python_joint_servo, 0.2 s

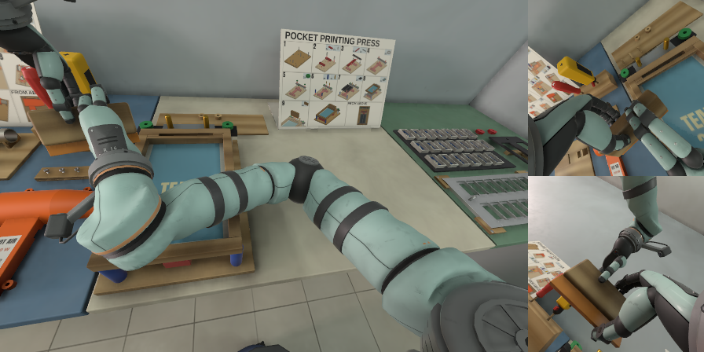R joints 84 24 -60 117 16 -121 115, 560 50 1045, 89 8 -46, 46 1 89, 62, tips 13 0 104, 20 74 105, 6 74 105. L joints 132 48 -92 72 148 -110 88, 573 90 1060, -47 -1 -89, -88 -5 47, 17, tips 13 -24 104, 20 -54 105, 5 -54 105. Torso joints 144. Base. Head -26 33. Camera 211 -38 1251, 58 -36 -73, -42 -90 12
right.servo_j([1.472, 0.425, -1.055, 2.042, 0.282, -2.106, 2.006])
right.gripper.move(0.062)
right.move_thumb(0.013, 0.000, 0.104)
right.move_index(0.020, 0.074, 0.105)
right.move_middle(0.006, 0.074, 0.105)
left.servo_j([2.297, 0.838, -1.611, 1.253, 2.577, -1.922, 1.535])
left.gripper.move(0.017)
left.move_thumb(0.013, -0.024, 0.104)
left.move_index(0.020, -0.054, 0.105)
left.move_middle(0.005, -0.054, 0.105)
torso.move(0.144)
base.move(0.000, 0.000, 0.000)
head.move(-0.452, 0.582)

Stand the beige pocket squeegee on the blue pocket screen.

right.gripper.move(0.064)
right.move_thumb(0.013, -0.001, 0.105)
right.move_index(0.020, 0.076, 0.105)
right.move_middle(0.006, 0.075, 0.105)
left.servo_j([2.297, 0.838, -1.611, 1.252, 2.578, -1.923, 1.535])
left.gripper.move(0.002)
left.move_thumb(0.014, -0.037, 0.101)
left.move_index(0.019, -0.048, 0.103)
left.move_middle(0.005, -0.046, 0.102)
head.move(-0.449, 0.581)
